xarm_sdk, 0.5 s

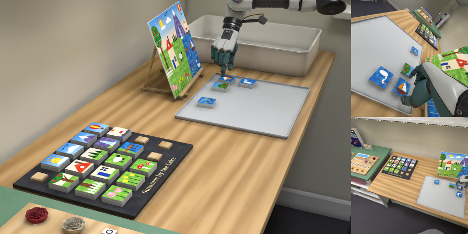R 404 -559 50, 0 0 -100, 69 72 0, 35, tips 15 12 124, 15 82 126, 7 43 74, -10 40 66, -22 39 60. Base. Camera 1178 1060 686, -31 -85 -42, -94 33 3
arm.set_servo_cartesian([404.3, -559.4, 49.5, 179.8, 0.1, 136.1])
arm.set_gripper_position(312)
arm.move_thumb(14.7, 12.3, 124.3)
arm.move_index(14.9, 81.6, 125.5)
arm.move_middle(6.6, 43.5, 73.9)
arm.move_ring(-10.1, 40.1, 66.0)
arm.move_little(-21.8, 38.7, 59.7)
base.move(0.0, 0.0, 0.0)

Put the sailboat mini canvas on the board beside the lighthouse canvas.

arm.set_servo_cartesian([402.1, -558.7, 19.3, 179.8, 0.0, 136.1])
arm.set_gripper_position(247)
arm.move_thumb(14.7, 17.3, 124.3)
arm.move_index(14.9, 75.7, 125.5)
arm.move_middle(6.6, 43.5, 73.4)
arm.move_ring(-10.2, 40.3, 65.6)
arm.move_little(-21.5, 38.6, 59.7)
